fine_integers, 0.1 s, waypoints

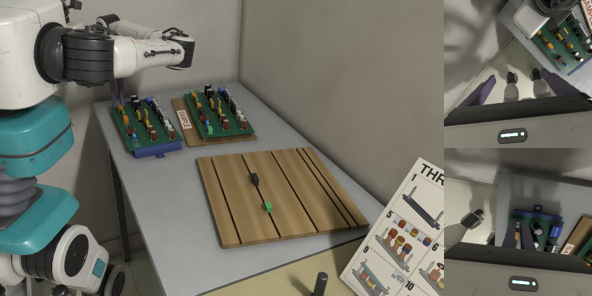R 487 -52 44, 1 0 -100, 60 -80 0, 12. L 343 22 176, 0 0 -100, 0 -100 0, 128. Base. Camera -607 -643 643, 82 17 -54, 23 -97 3
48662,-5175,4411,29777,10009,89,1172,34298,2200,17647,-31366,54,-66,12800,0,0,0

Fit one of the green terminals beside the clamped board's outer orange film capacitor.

48671,-5177,4111,29804,9930,-49,2472,34553,2194,17638,-31422,-10,-20,12800,4,4,10
